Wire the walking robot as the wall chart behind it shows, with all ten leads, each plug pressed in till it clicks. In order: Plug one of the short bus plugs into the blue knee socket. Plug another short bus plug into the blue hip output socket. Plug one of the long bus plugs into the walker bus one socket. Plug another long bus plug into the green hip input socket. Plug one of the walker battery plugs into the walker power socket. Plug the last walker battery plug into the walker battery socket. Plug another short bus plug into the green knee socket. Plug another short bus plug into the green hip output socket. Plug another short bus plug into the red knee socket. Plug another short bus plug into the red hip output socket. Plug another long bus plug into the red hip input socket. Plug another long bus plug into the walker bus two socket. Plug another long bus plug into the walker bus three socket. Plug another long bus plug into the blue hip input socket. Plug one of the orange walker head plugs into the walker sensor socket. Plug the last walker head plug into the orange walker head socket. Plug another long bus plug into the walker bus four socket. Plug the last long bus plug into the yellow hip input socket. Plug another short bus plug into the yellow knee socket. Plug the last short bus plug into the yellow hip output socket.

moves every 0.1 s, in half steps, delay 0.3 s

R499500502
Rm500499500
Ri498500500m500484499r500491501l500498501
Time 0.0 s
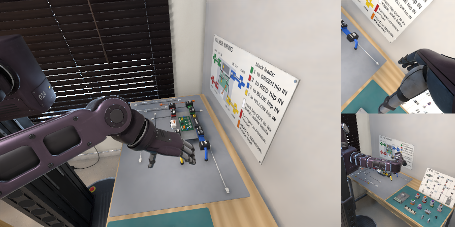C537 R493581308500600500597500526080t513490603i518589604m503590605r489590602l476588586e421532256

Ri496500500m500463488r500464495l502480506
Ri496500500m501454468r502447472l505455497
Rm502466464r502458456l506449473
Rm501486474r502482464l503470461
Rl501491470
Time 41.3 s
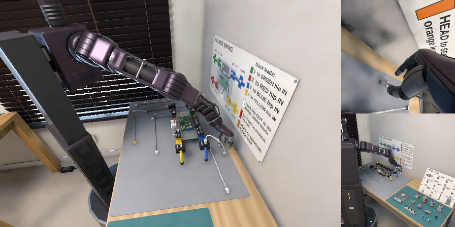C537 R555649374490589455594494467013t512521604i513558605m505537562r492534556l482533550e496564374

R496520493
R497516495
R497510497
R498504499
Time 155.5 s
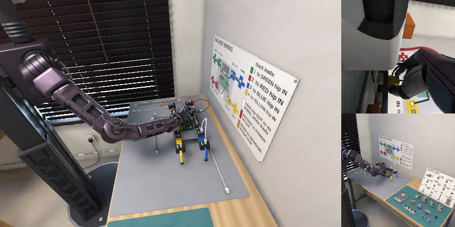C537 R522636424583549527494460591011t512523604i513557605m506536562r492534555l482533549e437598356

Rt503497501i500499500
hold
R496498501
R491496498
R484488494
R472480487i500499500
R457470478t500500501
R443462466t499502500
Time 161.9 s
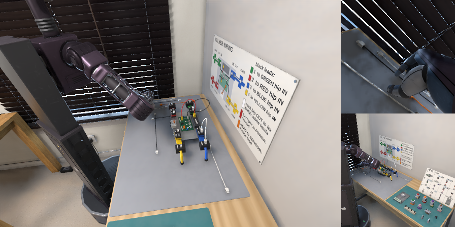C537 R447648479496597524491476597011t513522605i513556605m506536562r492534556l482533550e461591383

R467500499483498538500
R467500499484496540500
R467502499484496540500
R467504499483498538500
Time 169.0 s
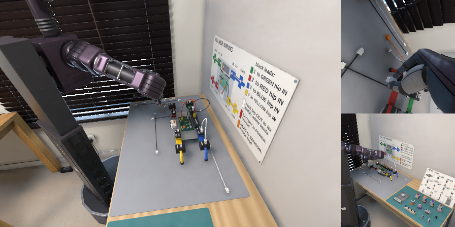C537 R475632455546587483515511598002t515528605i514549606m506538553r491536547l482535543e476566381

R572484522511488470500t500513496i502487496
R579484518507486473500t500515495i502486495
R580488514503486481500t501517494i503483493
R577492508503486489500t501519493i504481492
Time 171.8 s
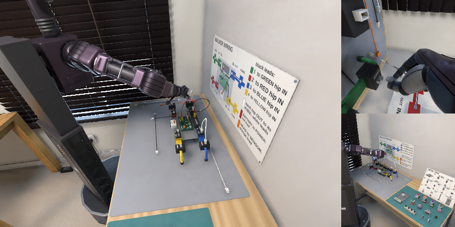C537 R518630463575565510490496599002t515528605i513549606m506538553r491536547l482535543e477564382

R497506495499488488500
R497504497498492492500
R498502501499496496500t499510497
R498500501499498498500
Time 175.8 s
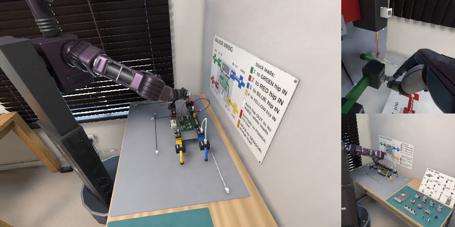C537 R518632462581556519477500597001t517529605i515549606m506538553r491536547l482535543e475566380

Rt499511497
hold
R498498501494500502500
R498496501486498502500
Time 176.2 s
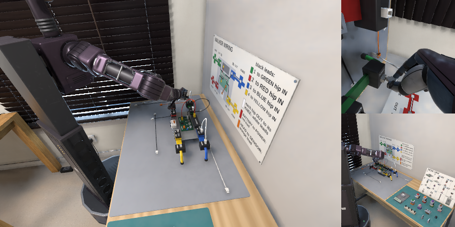C537 R518632462581556519477500597002t516528605i513549606m506538553r491536547l482535543e475566380

R498496501482496501500
R499498502484496502500
R498498501490498501500
hold
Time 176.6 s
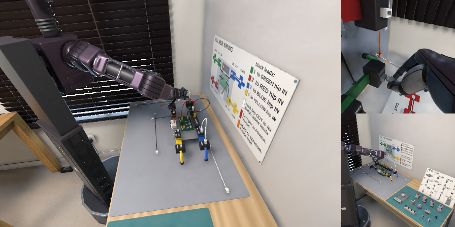C537 R518631462580557516476506597002t516528605i513549606m506538553r491536547l482535543e477564381

R498500501498500501500
hold
hold
R498498501
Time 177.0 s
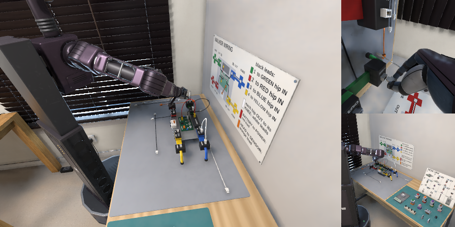C537 R518631462580558514475512596002t516528605i513549606m506538553r491536547l482535543e477562382

Rt499511496
R498500499502504499500
R498504501504506501500
R498508501513506503500
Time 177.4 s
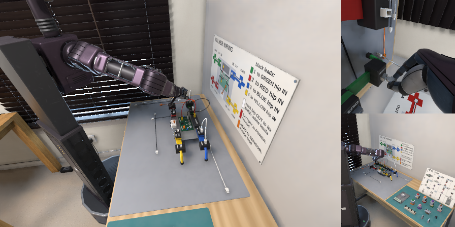C537 R518631462580559514475512596002t516528605i513549606m506538553r491536547l482535543e477562382

R499510498519508503500
R498508499524510506500
R498506499524508504500t501513496i502487495
R499504498515504502500t503515495i503485494
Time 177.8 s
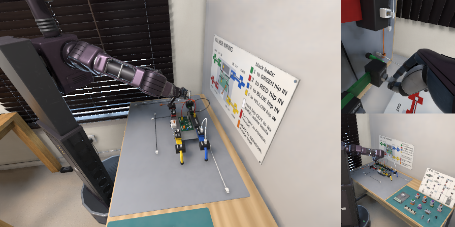C537 R518632462579559514478506597002t514528605i513549606m506538553r491536547l482535543e476565381

Rt504517495i503483493
Rt504518494i503481492
Rt505520492i504479490
Rt505521492i503477489
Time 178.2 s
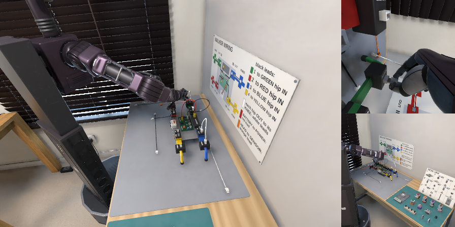C537 R518633462579559518483493598002t512529604i513549606m506538553r491536547l482535543e474568379

Rt505520492
Ri504478490
hold
R499504502502502501500
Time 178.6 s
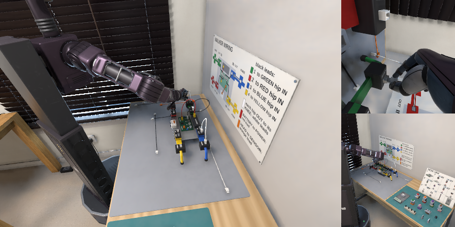C537 R518633462579559518483492598001t512529604i514549606m506538553r491536547l482535543e474568379

R499506502511506503500
R498508501516506504500
R500508500t507521492
hold
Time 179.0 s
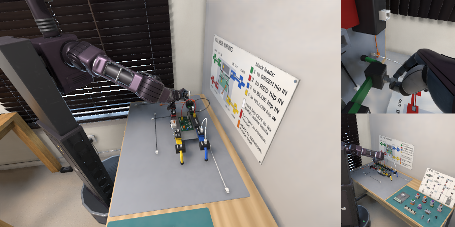C537 R518633462579559518483491598001t512529604i513549606m506538553r491536547l482535543e474568379

hold
R499504502491498498500
R499500504482494496500
R499496504474492497500t509521491i504479490
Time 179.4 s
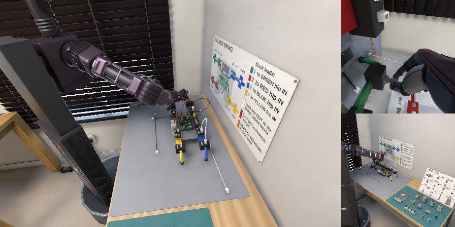C537 R518633462578558521486484598001t511529604i513549606m506538553r491536547l482535543e473570378

R499494504470490496500
R499492504472490495500
R499492502476490496500t503515495i502485494
R496494501t499510497i501490496
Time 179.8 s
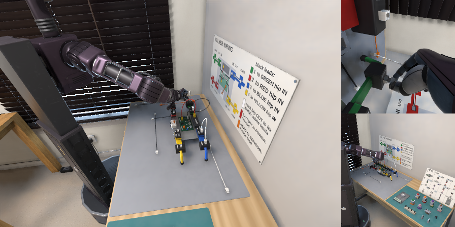C537 R518633462579559516482497598001t514529605i513549605m506538553r491536547l482535543e475566380

R496496501t497510497
hold
hold
hold
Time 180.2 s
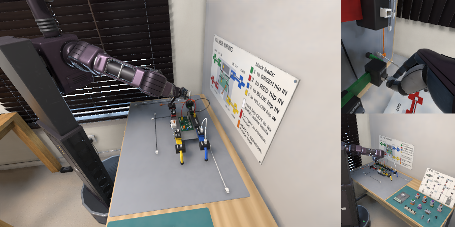C537 R518632462580559513477510597002t518529605i513549605m506538553r491536547l482535543e477563381

hold
hold
R499500502496500501500
R501502504494502502500
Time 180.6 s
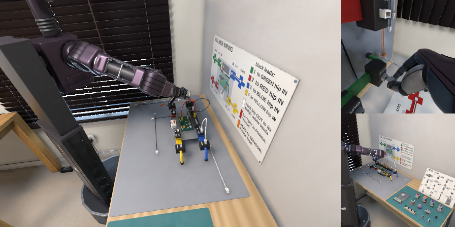C537 R518632462580559513477510597002t516528605i513549605m506538553r491536547l482535543e477563381

R501504504501504504500t498510497
R500508500514506505500
R498508499522508504500
R498506499524510504500t500512496i502488496
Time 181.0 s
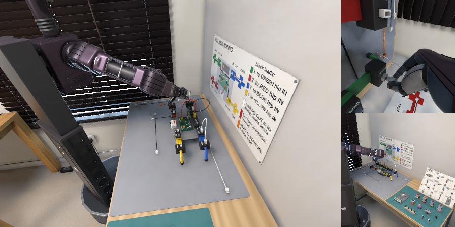C537 R518632462579560511478512597002t516528605i513549605m506538553r491536547l482535543e477563382

R499502498517506502500t501514496i502486495
Rt503516495i503484494
Rt503518494i503482493
Rt503519492i504480491
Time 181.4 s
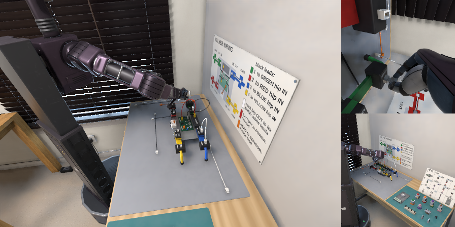C537 R518633462578561514482499598002t513528605i513549605m506538553r491536547l482535543e476566381

Rt503521491i504478490
R501502502502502501500
R500506500511506503500e496510499
R500508500521510503500
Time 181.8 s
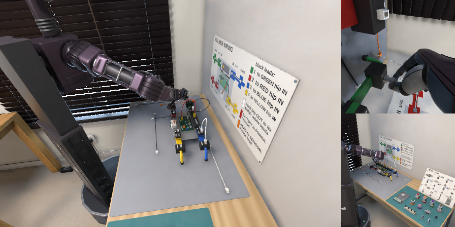C537 R518633462578560516483496599001t513529605i513549605m506538553r491536547l482535543e475567380

R498510501528512505500
R498512501531512506500
R500514500526510505500t506520492
R500514500519508503500
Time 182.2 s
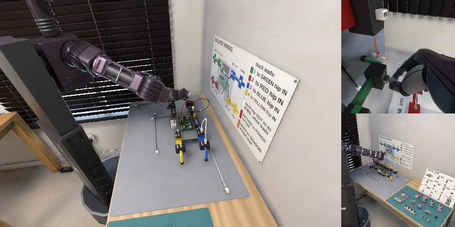C537 R518633462578560518488486598001t512529604i514549606m506538553r491536547l482535543e473570379

R500512500511504503500t509520493
R501508502504502501500
hold
hold
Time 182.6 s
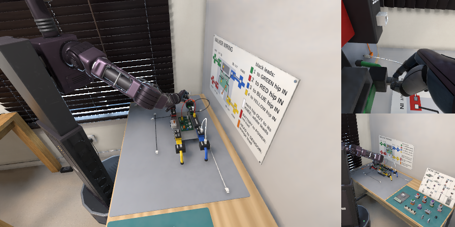C537 R518635462577559523495470595001t510530604i514549606m506538553r491536547l482535543e470575378

R501504502t510520492
R501500502t508515494i502483493
R499500502t502505498i500494498
R499500502t499499500i501501500
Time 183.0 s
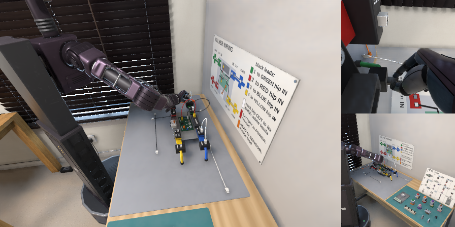C537 R518635462578558523495468595001t510530604i514549606m506538553r491536547l482535543e470576378

Rt499498500i501503500
Rt500496500i500505500
Rt501495500i499505500m500499504r500498502l500500502
Rt502497500i499503500m500500505r500499503l500499502
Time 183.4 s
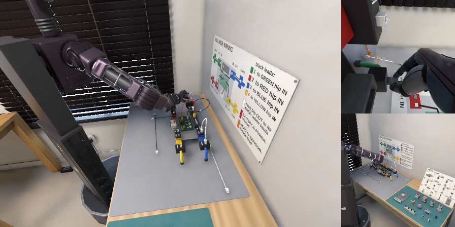C537 R518634462577559523496468595003t510528604i513550606m506538553r491536547l482535543e470575378

Rm500500506r500499506l501498505
Ri500499499r500499504l500499503
Rt501500500m500501503r500500503
Rm500500502r500500502l500500501
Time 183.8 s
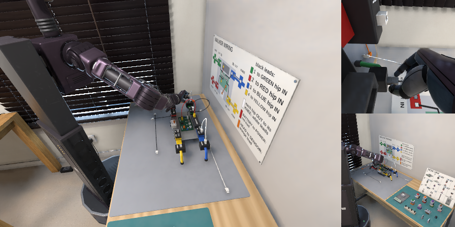C537 R518635462577559523496468595010t511524604i513556606m506537556r491535549l482534544e470575378

hold
Rm499500501l500500501
Rm499500501r500500501l500500501
R496496501m500500501l500500501
R492492500l501500501
R484486502t500497500i499503500m500500501l501500501
R476480511496504501500
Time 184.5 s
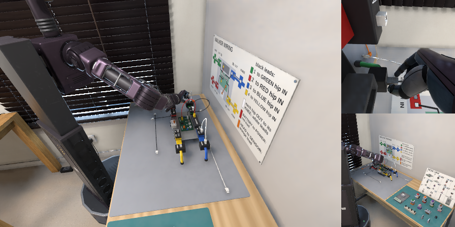C537 R518635462577559523496468595009t512524604i513555605m505537561r491534555l481533549e470575378

R475480530493512504500
R478488558485520506500
R483502577480524510500
R487516584474528511500
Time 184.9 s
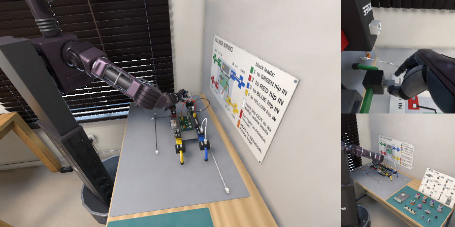C537 R515632463577560521498470595013t512521604i513557605m505537562r491534555l482533550e471573378

R492528577473530514500
R494536570473530514500
R500538560475530513500
R505536550474530511500e484522610
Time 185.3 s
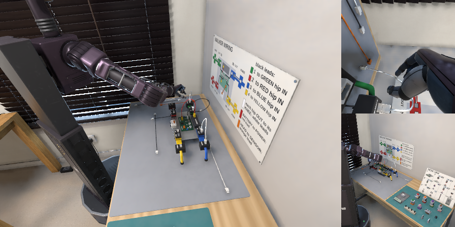C537 R512633477575566498516484597014t512521604i512558605m505537562r491534555l482533550e472582396

R511532541474530511500
R518528530476530511500
R519530518480526510500
R520530505485518506500
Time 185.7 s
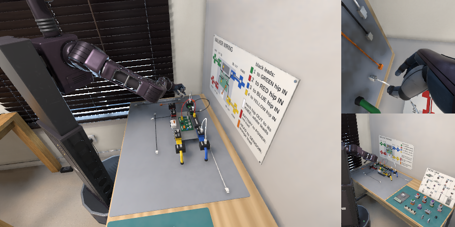C537 R513641488566569470537505593014t512521604i512558605m505537562r491534555l482533550e469587418

R517528495491512505500
R512522493
R507514494
R501506496
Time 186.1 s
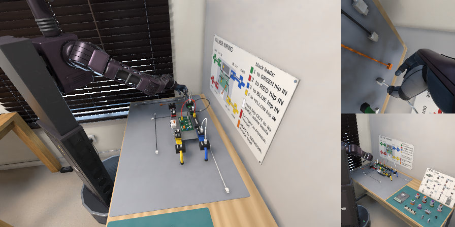C537 R516648490555568451551519584014t512521604i512558605m505537562r491534555l482533550e465588432

hold
hold
hold
R499500498505498495500
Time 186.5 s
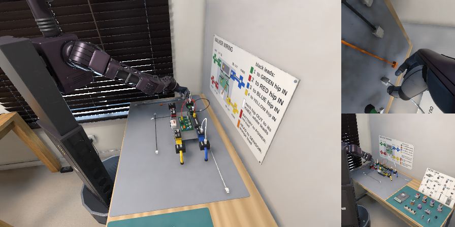C537 R518650489554568450552520583014t512521604i512558605m505537562r491534555l482533550e464589433

R499502496511494489500
R498504492520490482500
R497506490523488479500t500501500i500501500
R503512489520490482500t501506499i501496499m500499499
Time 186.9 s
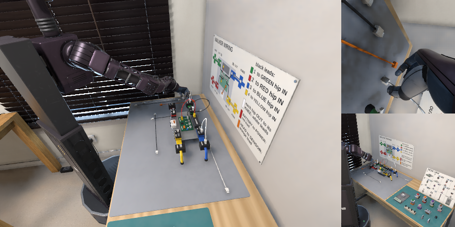C537 R518650489555568451552519583014t512521604i512558605m505537562r491534555l482533550e464589432

R510516491513494488500t500501500i500501500m500499500
R514520490t501507499i501494499m500500499r500500499
R514518492t501513496i501488497m500500497r500500497l500500498
R511514493t501517494i502484495
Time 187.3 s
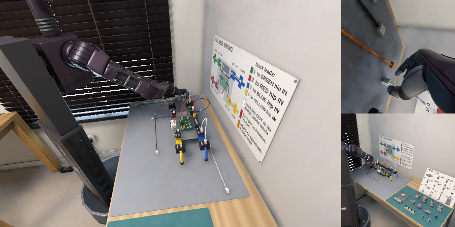C537 R519652488566566465547501588012t513522604i513557605m505537562r491534555l482533550e464592424

R507508496t499492502i499506502m500500502r500500501l500500501
R503504497500498500500t499486504i499511503m500500502r500500502
Rt500486503m500500502
Rt500495501i499503501m500500501r500500501
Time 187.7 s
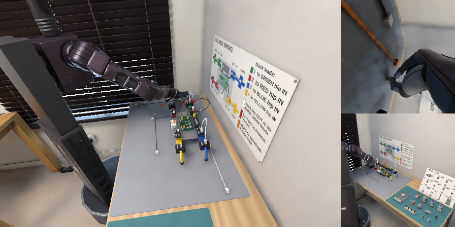C537 R522656486568566467546497589000t513534601i514548603m505536559r492534553l482533548e463593425

hold
Rt500508500i500494500
Ri501492500
Rt500508499i501492499
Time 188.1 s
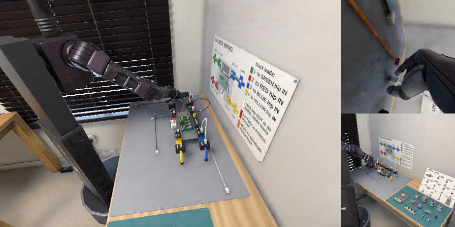C537 R523656486568566467545497589014t513520605i513558606m505536562r492534555l482533550e463593424

Rt500506499i501493499
Rt500502499i500497499
Rt501509497i501490497m500500499r500500499l500500499
Rt502517494i503483493m500500497r500500497l500500498
